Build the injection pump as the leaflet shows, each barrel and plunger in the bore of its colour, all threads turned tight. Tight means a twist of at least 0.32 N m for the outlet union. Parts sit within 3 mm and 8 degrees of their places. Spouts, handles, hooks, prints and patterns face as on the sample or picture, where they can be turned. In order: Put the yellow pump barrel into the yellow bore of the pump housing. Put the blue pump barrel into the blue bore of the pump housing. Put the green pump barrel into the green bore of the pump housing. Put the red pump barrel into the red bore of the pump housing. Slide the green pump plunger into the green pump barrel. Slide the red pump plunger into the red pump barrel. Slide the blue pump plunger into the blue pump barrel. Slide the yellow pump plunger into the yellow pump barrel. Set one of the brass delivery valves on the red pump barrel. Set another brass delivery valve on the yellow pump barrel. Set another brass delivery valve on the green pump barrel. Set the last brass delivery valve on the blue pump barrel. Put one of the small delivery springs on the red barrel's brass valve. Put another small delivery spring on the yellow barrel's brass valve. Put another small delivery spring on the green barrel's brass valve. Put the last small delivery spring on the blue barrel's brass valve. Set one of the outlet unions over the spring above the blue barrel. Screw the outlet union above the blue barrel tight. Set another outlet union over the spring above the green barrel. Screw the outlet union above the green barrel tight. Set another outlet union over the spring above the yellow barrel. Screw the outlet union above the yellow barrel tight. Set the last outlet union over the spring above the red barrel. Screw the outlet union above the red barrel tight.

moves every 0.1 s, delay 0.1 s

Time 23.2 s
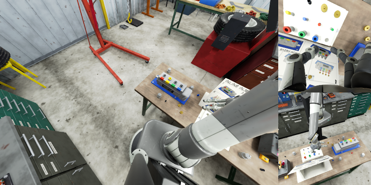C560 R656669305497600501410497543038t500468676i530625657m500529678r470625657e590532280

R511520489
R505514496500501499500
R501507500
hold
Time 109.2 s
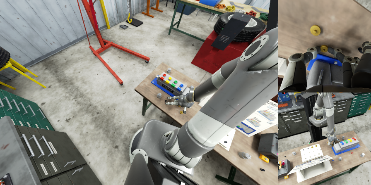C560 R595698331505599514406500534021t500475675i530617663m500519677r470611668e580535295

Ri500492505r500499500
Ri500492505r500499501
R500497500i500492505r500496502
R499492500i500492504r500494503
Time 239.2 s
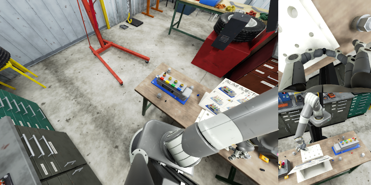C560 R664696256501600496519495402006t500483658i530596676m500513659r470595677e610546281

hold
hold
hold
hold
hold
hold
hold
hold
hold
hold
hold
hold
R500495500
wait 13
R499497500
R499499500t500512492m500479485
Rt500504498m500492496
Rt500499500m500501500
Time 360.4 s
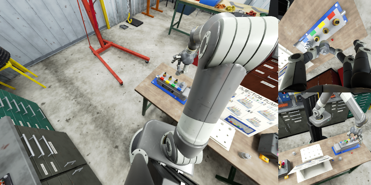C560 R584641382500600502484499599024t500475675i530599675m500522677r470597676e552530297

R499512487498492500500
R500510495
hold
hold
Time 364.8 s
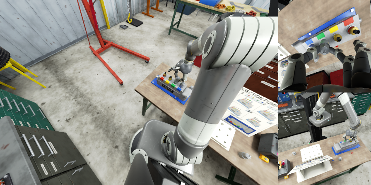C560 R583654375500600500467500594024t500475675i530599675m500522677r470597676e554531298

R500502500
hold
hold
hold
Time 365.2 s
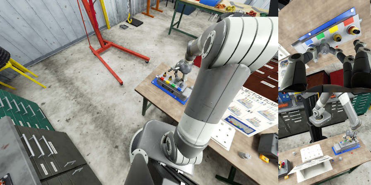C560 R583655375500600500467500594024t500475675i530599675m500522677r470597676e554531298

R499497499
R498495499
R499498499
R500502499
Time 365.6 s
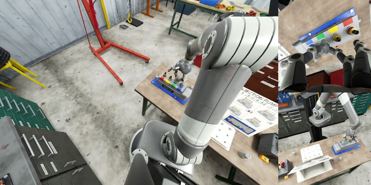C560 R583654375500600500467500594024t500475675i530599675m500522677r470597676e553531298

hold
hold
hold
R501497500
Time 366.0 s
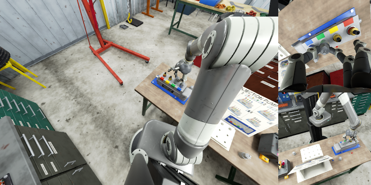C560 R583655375500600500467500594024t500475675i530599675m500522677r470597676e554531298

R502496500
R502499500
R501502500
R500502500
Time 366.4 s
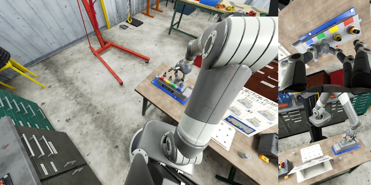C560 R584654375500600500467500594024t500475675i530599675m500522677r470597676e554531298

hold
hold
R499497500
R498496501
R499498501e496500501
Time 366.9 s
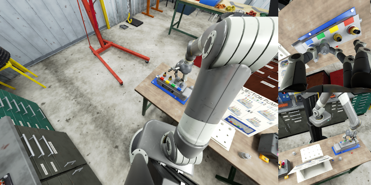C560 R583655375500600500467500594024t500475675i530599675m500522677r470597676e554531298

R500501501
R500502501
hold
hold
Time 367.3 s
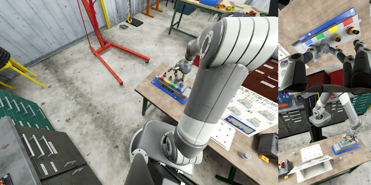C560 R583655375500600500467500594024t500475675i530599675m500522677r470597676e553531299

hold
hold
hold
hold
hold
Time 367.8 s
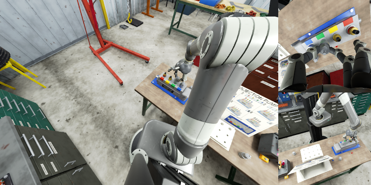C560 R583655376500600500467500594024t500475675i530599675m500522677r470597676e553531299

hold
hold
hold
hold
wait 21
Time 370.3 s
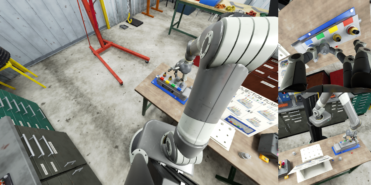C560 R583655376500600500467500594024t500475675i530599675m500522677r470597676e553531299

hold
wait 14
R500496500
R500491499
R500484499
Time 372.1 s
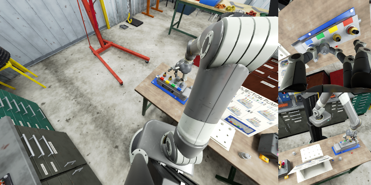C560 R583654375500600500467500594024t500475675i530599675m500522677r470597676e553531298

R501481499
R507483501
R512488503
R514493504
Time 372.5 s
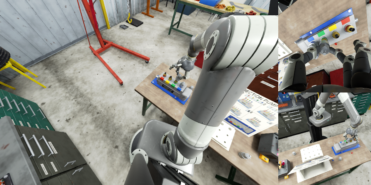C560 R585647376500600500467500594024t500475675i530599675m500522677r470597676e553530296

R511496504
R506498502
hold
hold
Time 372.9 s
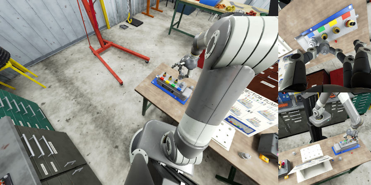C560 R589646377500600500467500594024t500475675i530599675m500522677r470597676e554530297

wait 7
R500500500
hold
hold
hold
R496500498
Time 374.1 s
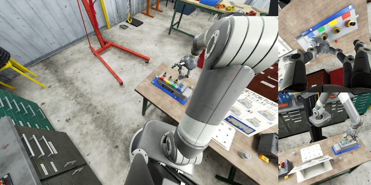C560 R589646377500600500467500594024t500475675i530599675m500522677r470597676e554530297

R491501496
R488502495
R487505495
R491511497
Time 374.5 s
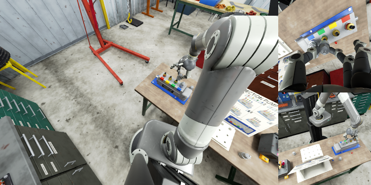C560 R586646376500600500467500594024t500475675i530599675m500522677r470597676e553530295

R497515499
R500514500
R501510500
R500504499
